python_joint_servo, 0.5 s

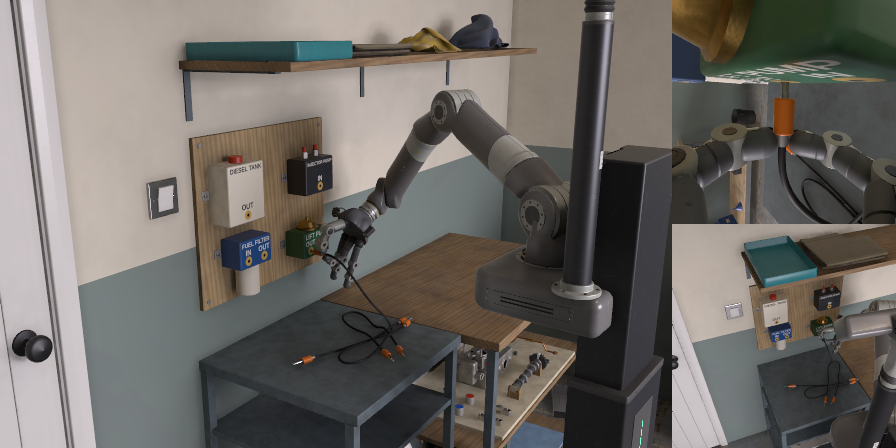R joints 20 56 0 81 40 81 11, 723 1 1004, 23 80 -55, 6 -57 -82, 8, tips 0 -17 158, 30 125 157, 0 14 160, -30 125 157. Torso joints 847. Camera -529 1396 1600, 63 -73 -26, -76 -65 -1
arm.servo_j([0.356, 0.976, 0.002, 1.422, 0.703, 1.421, 0.185])
arm.gripper.move(0.008)
arm.move_thumb(0.000, -0.017, 0.158)
arm.move_index(0.030, 0.125, 0.157)
arm.move_middle(0.000, 0.014, 0.160)
arm.move_ring(-0.030, 0.125, 0.157)
torso.move(0.847)

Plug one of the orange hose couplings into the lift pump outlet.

arm.gripper.move(0.000)
arm.move_thumb(0.000, -0.002, 0.149)
arm.move_index(0.030, 0.118, 0.163)
arm.move_middle(0.000, -0.010, 0.145)
arm.move_ring(-0.030, 0.118, 0.163)
